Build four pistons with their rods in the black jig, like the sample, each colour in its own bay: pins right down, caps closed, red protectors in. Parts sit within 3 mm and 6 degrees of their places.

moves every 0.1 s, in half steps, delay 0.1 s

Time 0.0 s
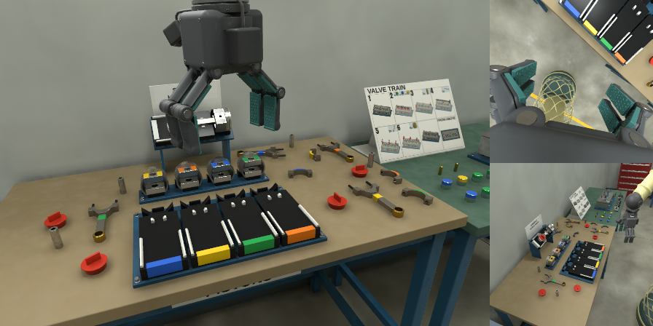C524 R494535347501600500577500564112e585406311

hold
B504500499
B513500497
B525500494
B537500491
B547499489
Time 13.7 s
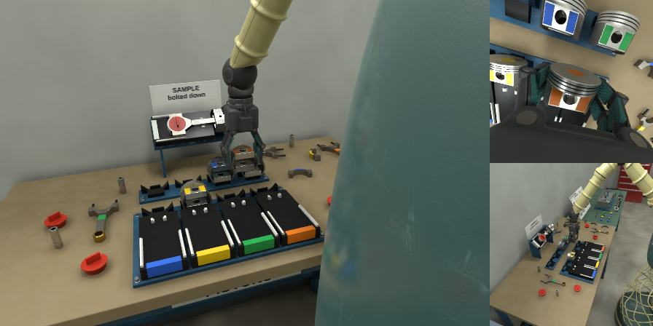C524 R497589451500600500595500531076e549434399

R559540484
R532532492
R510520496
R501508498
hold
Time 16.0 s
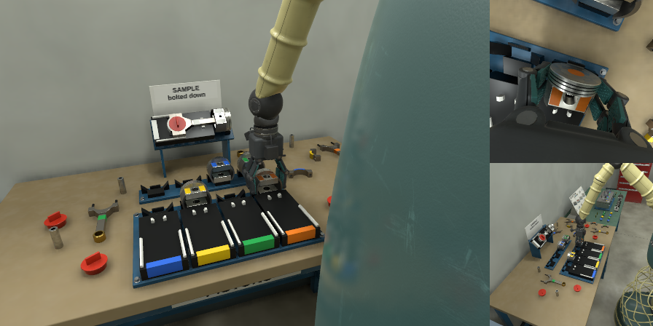C524 R510606446500600500595500532088e549441406

hold
hold
hold
R501470498
R498440504
R490426528
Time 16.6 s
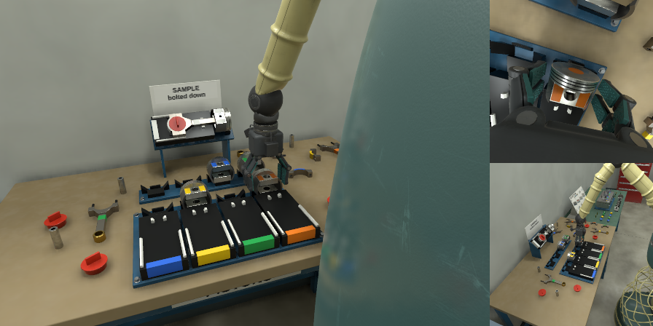C524 R510602447500600500595500532089e551439405

R482432558
R473454591498502499500
R467478610
R466492607500502500500
R471498590e498548540
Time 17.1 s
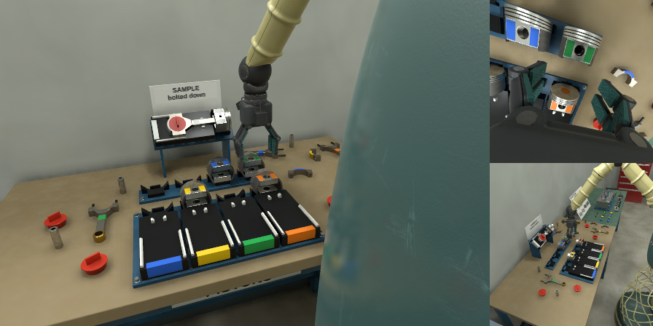C524 R503589468500600499595500531089e556438407

R481506555
R492512525
R498510506
hold
hold
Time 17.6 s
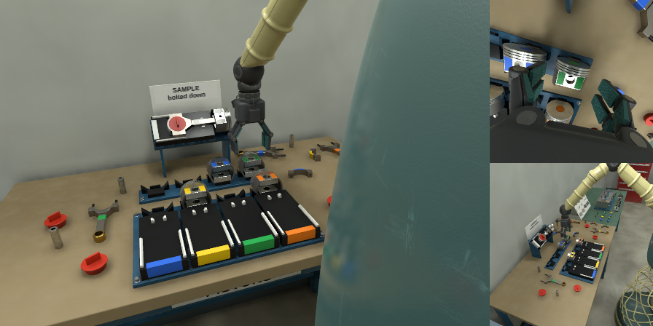C524 R500591478500600500595500530089e555447413

R500498500
hold
hold
R500522500
R499548502
R499562502
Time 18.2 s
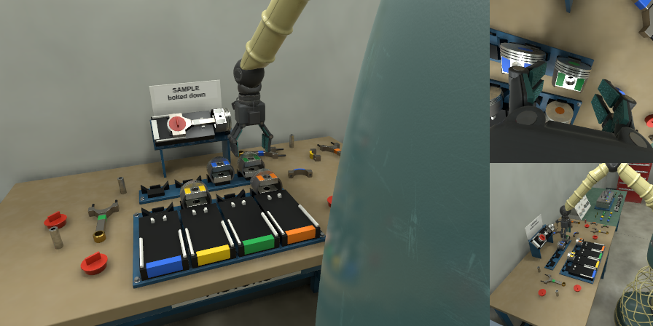C524 R500595479500600500595500530089e553450415

R497562501
R499544497
R501524498
R501510498
hold
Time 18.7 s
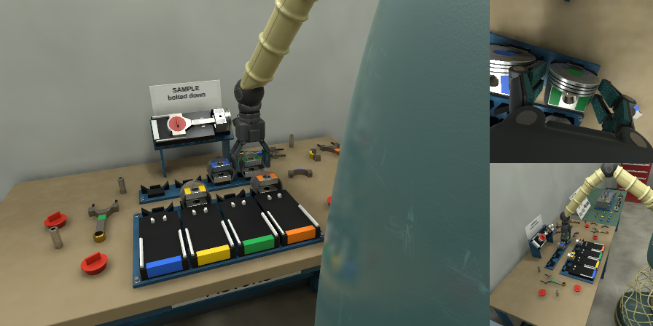C524 R500606479500600500595500530089e550456418

hold
R500498500500498500478
hold
hold
hold
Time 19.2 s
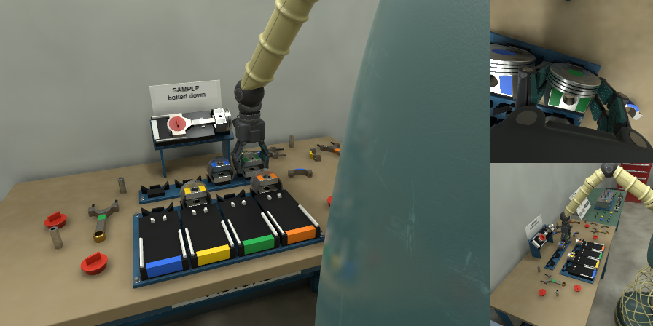C524 R500606479500600500595500531076e551456419

hold
hold
R500470500
R499440497
R494412482
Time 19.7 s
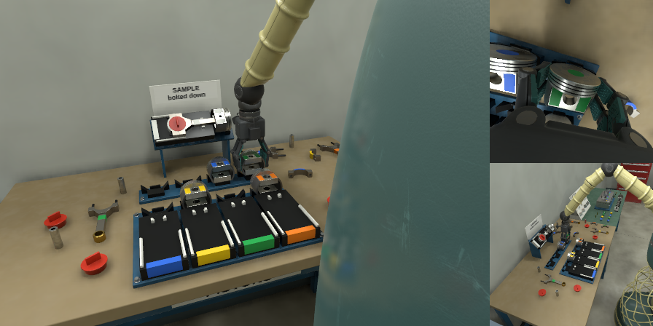C524 R500600479500600500595500531076e552452416

R489400465
R477414441
R470438416e494438443
R466466401e482450445
R464488396
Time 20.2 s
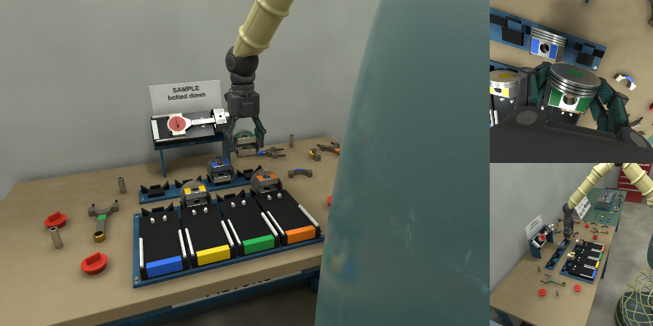C524 R494581461500600500595500531076e552435401

R465518398
R467542408
R476564433
R487572460
R494556482
